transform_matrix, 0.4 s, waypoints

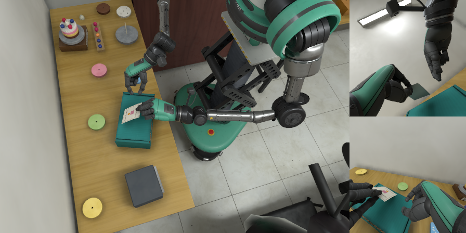R 521 66 943, 20 42 -89, 96 -28 8, 7, tips 15 32 124, 15 63 126, 7 44 74, -10 40 66, -21 39 59. L 533 154 959, 78 -34 -53, -48 21 -85, 0, tips 15 -40 123, 17 -50 125, 7 -45 63, -10 -43 56, -22 -42 51. Base. Camera 602 552 1792, -20 -36 -91, -93 36 6
right matrix: 0.216 0.957 0.196 0.521 0.862 -0.281 0.422 0.066 0.458 0.078 -0.885 0.943; gripper: 0.007; thumb: 0.015 0.032 0.124; index: 0.015 0.063 0.126; middle: 0.007 0.044 0.074; ring: -0.010 0.040 0.066; little: -0.021 0.039 0.059
left matrix: -0.403 -0.484 0.777 0.533 -0.915 0.212 -0.342 0.154 0.001 -0.849 -0.529 0.959; gripper: 0.000; thumb: 0.015 -0.040 0.123; index: 0.017 -0.050 0.125; middle: 0.007 -0.045 0.063; ring: -0.010 -0.043 0.056; little: -0.022 -0.042 0.051
base: 0.000 0.000 0.000

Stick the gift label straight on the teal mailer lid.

right matrix: 0.217 0.957 0.194 0.521 0.863 -0.281 0.421 0.066 0.457 0.076 -0.886 0.943; index: 0.015 0.062 0.126; middle: 0.006 0.044 0.074; little: -0.022 0.039 0.059
left matrix: -0.426 -0.479 0.768 0.533 -0.905 0.225 -0.362 0.143 0.001 -0.849 -0.529 0.957; gripper: 0.001; thumb: 0.016 -0.049 0.121; index: 0.019 -0.038 0.120; middle: 0.007 -0.045 0.062; ring: -0.010 -0.043 0.055; little: -0.021 -0.041 0.052
base: 0.001 0.000 0.000
